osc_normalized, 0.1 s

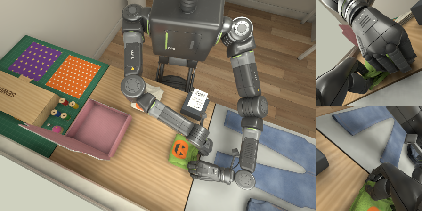R 489 170 18, -3 -27 -96, 12 96 -27, 3, tips 15 42 122, 20 60 125, 4 60 125, -13 56 122, -28 57 109. L 598 159 17, 3 -43 -90, 8 90 -43, 0, tips 16 -46 121, 15 -61 126, 3 -56 125, -13 -52 122, -27 -54 109. Base. Camera 613 -1 779, -36 -8 -93, -19 98 -1

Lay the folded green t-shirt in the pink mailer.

[-0.004, -0.006, 0.037, 0.000, 0.000, 0.000, 1.00, 0.000, 0.000, 0.000, 0.000, 0.000, 0.000, 0.000, 0.000, 0.000, 0.000, 0.000, 0.000, 0.000, 0.000, 0.000, -0.002, -0.006, 0.035, 0.006, 0.002, -0.003, 1.00, 0.000, 0.000, 0.000, 0.000, 0.000, 0.000, 0.000, 0.000, 0.000, 0.000, 0.000, 0.000, 0.000, 0.000, 0.000, 0.000, 0.000, 0.000]
